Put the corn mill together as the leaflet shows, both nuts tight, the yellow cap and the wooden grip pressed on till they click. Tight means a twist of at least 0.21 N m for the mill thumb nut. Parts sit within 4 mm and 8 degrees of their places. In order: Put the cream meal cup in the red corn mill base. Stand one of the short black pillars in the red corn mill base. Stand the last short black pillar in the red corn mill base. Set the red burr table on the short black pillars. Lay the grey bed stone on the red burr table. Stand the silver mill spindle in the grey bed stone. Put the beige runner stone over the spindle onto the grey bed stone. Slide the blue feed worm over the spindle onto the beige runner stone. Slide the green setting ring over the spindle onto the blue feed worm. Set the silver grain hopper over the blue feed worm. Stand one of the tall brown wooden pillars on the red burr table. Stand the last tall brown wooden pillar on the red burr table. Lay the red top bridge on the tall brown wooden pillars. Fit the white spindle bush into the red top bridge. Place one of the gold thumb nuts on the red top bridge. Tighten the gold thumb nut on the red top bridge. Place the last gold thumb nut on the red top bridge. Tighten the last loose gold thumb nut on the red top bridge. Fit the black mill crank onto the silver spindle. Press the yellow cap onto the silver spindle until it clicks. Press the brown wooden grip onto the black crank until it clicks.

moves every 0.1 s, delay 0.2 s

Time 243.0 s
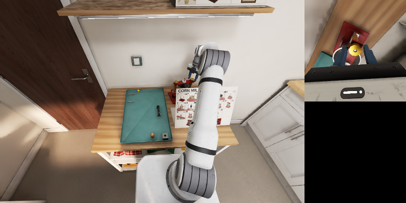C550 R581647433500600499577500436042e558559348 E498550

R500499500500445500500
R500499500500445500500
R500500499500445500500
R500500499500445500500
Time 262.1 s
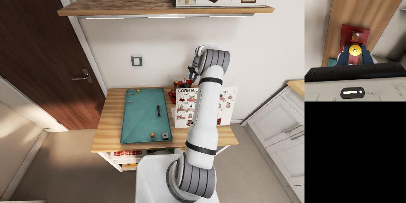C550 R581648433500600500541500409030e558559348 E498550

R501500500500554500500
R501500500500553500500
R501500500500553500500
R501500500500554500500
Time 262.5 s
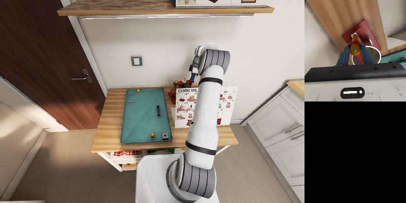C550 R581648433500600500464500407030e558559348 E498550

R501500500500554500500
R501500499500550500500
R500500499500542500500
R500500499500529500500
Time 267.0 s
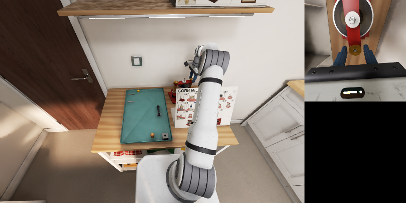C550 R581648433500600499475501597042e558559349 E498550

hold
hold
R500500500500503500500
R500500500500514500500
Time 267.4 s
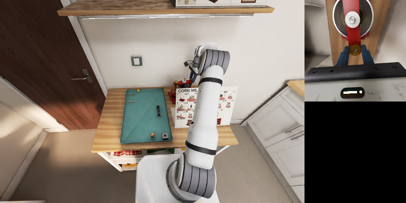C550 R581648433500600499475500597031e558559349 E498550

R500500500500528500500
R500500500500542500500
R500500500500551500500
R500500500500555500500
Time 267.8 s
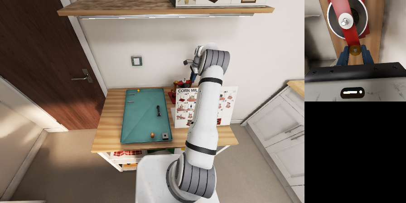C550 R581648433500600499503501600031e558559349 E498550

R500500500500556500500
R500500500500556500500
R500500500500556500500
R500500500500556500500
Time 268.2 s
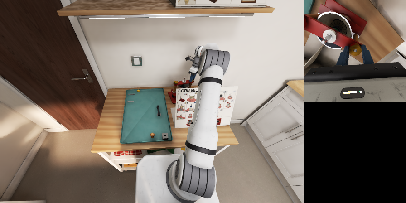C550 R581648433500600499574500567031e558559349 E498550

R500500500500556500500
R500500500500556500500
R500500500500556500500
R500500500500556500500
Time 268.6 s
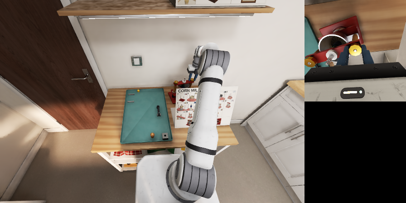C550 R581648433500600499600500492031e558559349 E498550

R501500500500556500500
R501500500500556500500
R501500500500556500500
R501500500500556500500
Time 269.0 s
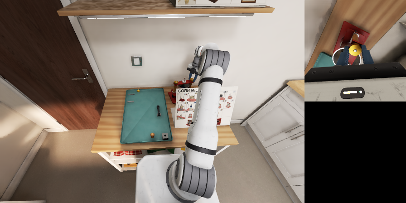C550 R581648433500600499562500422031e558559349 E498550

R501500500500556500500
R501500500500556500500
R501500500500555500500
R501500500500548500500
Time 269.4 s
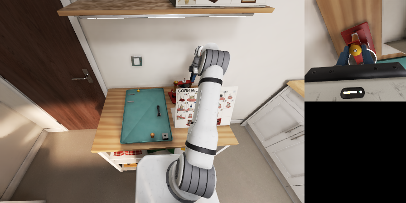C550 R581648433500600500486500401031e558559349 E498550

R501500500500539500500
R501500499500532500500
R500500500500529500500
R500499500500528500500
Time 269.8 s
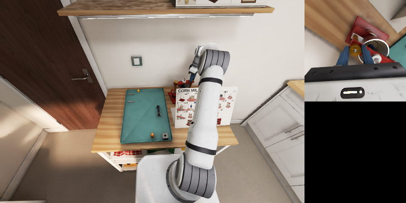C550 R581648433500600499429499430031e558559349 E498550

R500499501500526500500
R500499501500517500500
hold
hold
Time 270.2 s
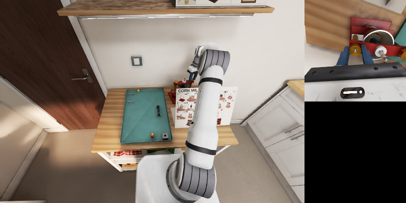C550 R581648433500600499408499461030e558559349 E498550

R500499500500501500515
R500499500500501500514
hold
hold
R500500500
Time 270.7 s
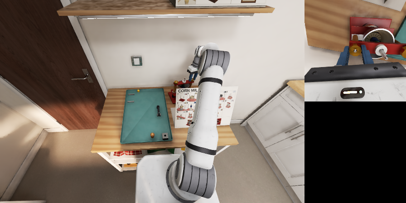C550 R581648433500600499407499463032e558559348 E498550

hold
hold
hold
R499487499500499500500
R498474498500497500503
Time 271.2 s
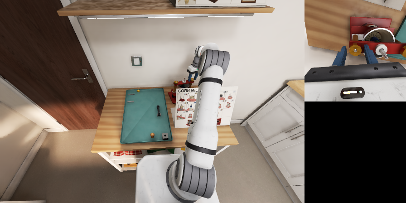C550 R581648433500600499407499463044e558559349 E498550

R492468495500491500500
R487471493500486500500
R484480492500482500495
R483489491500481500500
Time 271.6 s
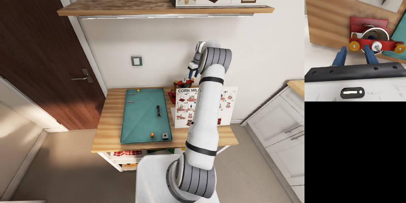C550 R579640432500600499409499458047e557555346 E498550

R483496490500481500500
R483499490500481500500
R483499491500480500500
R483500491500481500500
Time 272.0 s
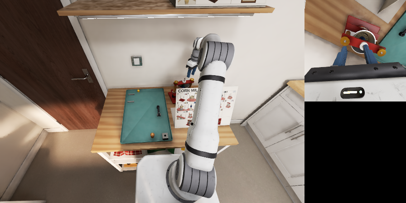C550 R572634429500600500424500435042e553549342 E498550

R484500490500481500500
R483500490500481500500
R483499491500481500500
R483500491499481500500
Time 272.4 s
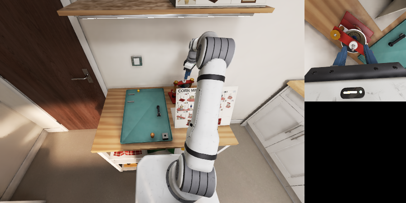C550 R565634425500600500445500416042e549544339 E498550

R484501491499481500500
R483504490500481501500
R483506490500481501500
R483506491500481500500
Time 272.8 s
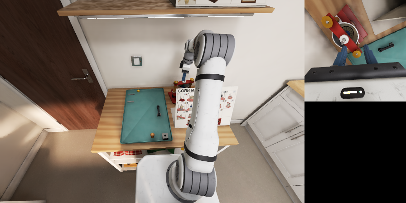C550 R558634421500600499471499404042e546541336 E498550

R483507491500481500500
R484507491500481500500
R484507491500481500500
R483507491500481500500
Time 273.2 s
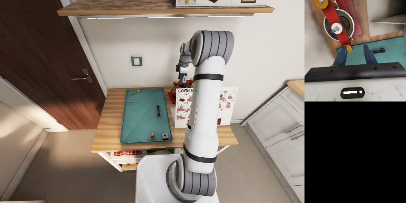C550 R551637417500600500499500400042e543538333 E498550

R483509490500481500500
R483510491500480500500
R483512491500481500500
R483514491500481500500
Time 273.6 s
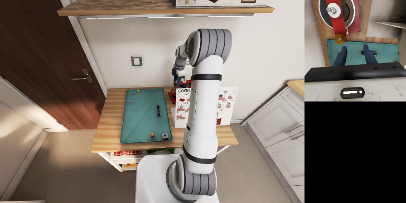C550 R544640413500600500527500404042e540537332 E498550

R483516490500481500500
R484516490500481500500
R484517491499481500500
R483517491499481500500
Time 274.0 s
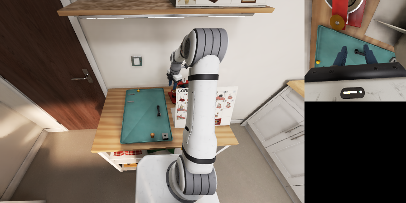C550 R537646409500600500553500415042e537536331 E498550

R483517491500481501500
R483517490500481501500
R484519490500481500500
R483521491500481500500
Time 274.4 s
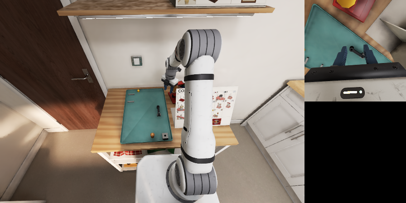C550 R530653405500600499575499433042e533537332 E498550

R483522491500481500500
R483523490500481500500
R483524491500481500500
R484524491500481500500
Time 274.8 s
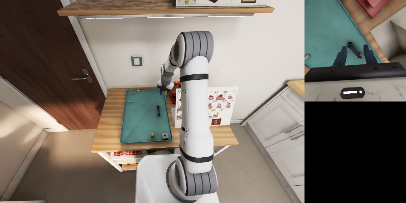C550 R523662401500600499590499457042e530539335 E498550

R485524491500482500500
R486523492500484500500
R489521494500488501500
R494518497500493501500
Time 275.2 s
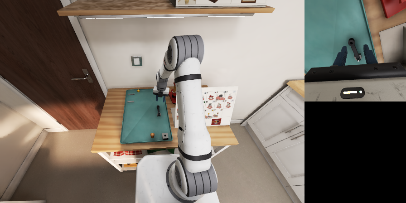C550 R516672397501600499599499483042e525543338 E498550

R498510499500497500500
R499503499
hold
hold
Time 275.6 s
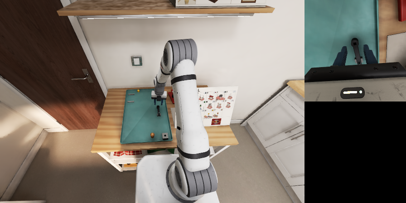C550 R513680396500600499600500495042e523547341 E498550

R500507500
R500515500
R500520500
R500521500
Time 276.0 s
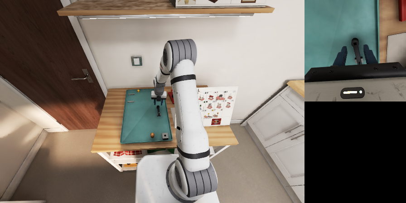C550 R512681396500600499600500495042e523548342 E498550

R500518500
R500513500
hold
hold
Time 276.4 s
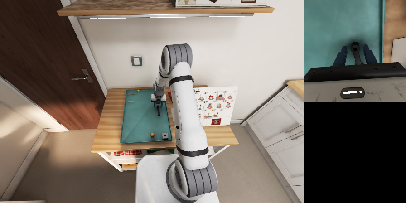C550 R512689396500600499600500495042e522553346 E498550

hold
R500500500501500500460
R500500500501500500460
R500500500500500500460
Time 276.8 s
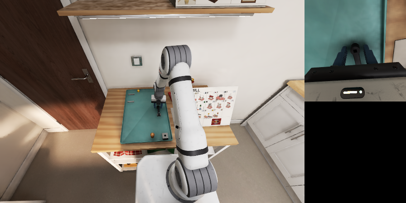C550 R513691396500600499600500495042e522554347 E498550

R500500500500500500467
hold
hold
hold
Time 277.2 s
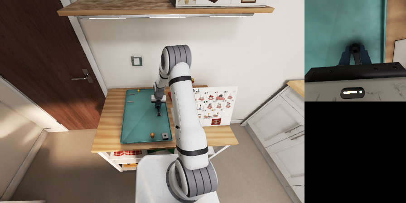C550 R512691396500600500600500495023e522554347 E498550

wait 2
R500490500
R501479500500499500500
R503466501500497500500
R505457503499495500500
R507450505499493500500
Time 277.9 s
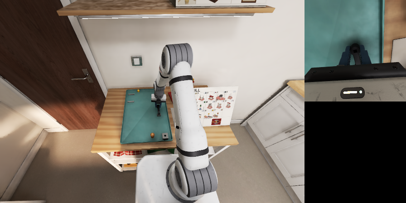C550 R513687396500600500600500496023e522551344 E498550

R508447506500491500500
R509445507500490500500
R509445507500490500500
R509446508500490500500
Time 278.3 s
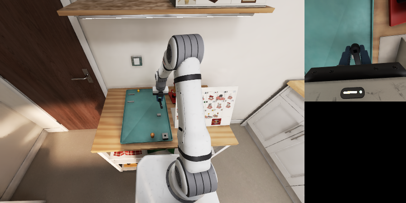C550 R515667398500600500600500506023e525540335 E498550

R510446507499490500500
R510446507499489500500
R510447508500489500500
R511450509500487500500
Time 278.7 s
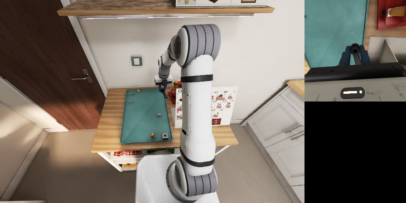C550 R519644401500600500598500521023e529532326 E498550

R514457511500485500500
R516474512500483499500
R517492513500482499500
R517502514500481500500
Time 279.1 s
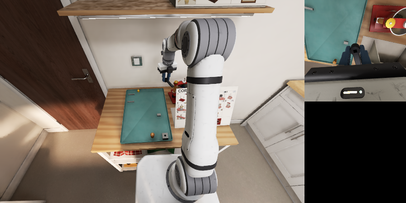C550 R524623405499600500592501539023e532528320 E498550

R517505514500481500500
R518506513500481500500
R517505513500481500500
R517505513500481500500
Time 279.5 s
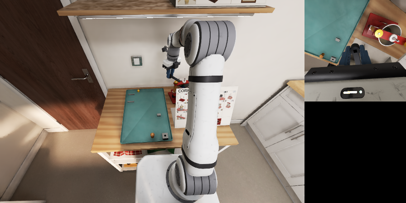C550 R531622411500600499578501563023e534531324 E498550

R517505513500482500500
R517506513500482500500
R518506513501481499500
R518506513501481499500
